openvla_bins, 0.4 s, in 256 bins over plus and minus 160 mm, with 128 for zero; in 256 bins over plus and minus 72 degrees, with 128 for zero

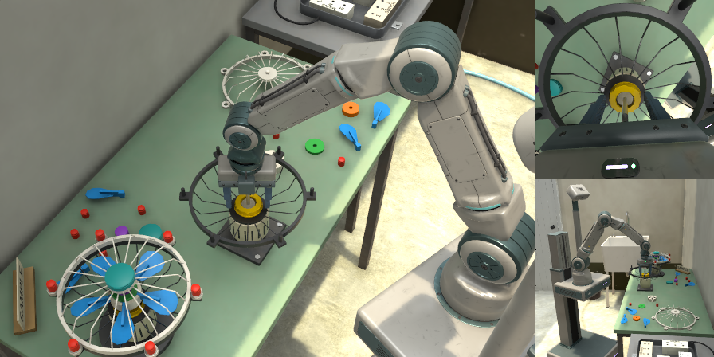R -41 47 1355, 0 64 77, 100 0 0, 68. Base. Camera 1199, 0 -64 -77

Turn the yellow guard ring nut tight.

128 128 128 129 75 64 158 128 128 128
